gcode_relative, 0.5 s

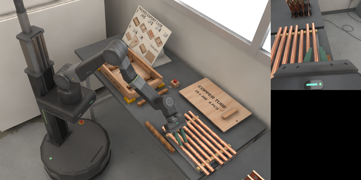R 829 -49 74, 66 -37 -66, -49 -87 0, 24. Base. Camera 947 -870 1225, -31 64 -70, 89 46 3

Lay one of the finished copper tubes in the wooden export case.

G91 G1 X2.4 Y-2.9 Z-0.4 A0.1 B-0.3 C-0.9 S23.5
